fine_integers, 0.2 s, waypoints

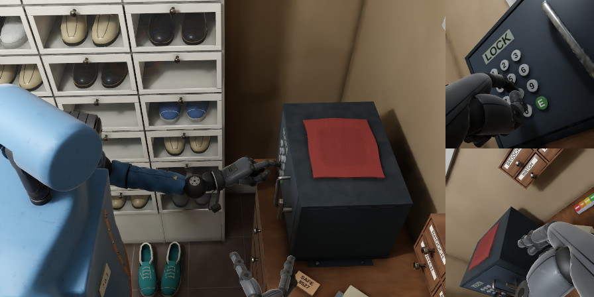R 470 -37 1102, -1 100 -7, 96 -1 -27, 96, tips 17 -13 122, 29 106 124, 6 107 125, -18 107 121. L 530 398 852, 81 16 -56, -50 -28 -82, 0, tips 35 -77 95, 30 -110 118, 6 -40 65, -13 -38 60. Camera 379 -542 1963, 1 69 -72, 100 -3 0
47035,-3747,110153,-13780,-10599,-9717,9600,1682,-1268,12194,2906,10594,12350,560,10698,12462,-1797,10677,12109,52994,39799,85239,-18970,13017,-8587,0,3519,-7720,9469,2956,-10959,11803,560,-4026,6454,-1302,-3761,5958

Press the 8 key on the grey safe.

47025,-3734,110144,-13775,-10602,-9724,9600,1682,-1267,12195,2905,10594,12350,560,10697,12462,-1797,10676,12109,52637,39747,85336,-18984,13036,-8562,0,3595,-7713,9511,2956,-11261,11616,560,-4028,6444,-1312,-3768,5929
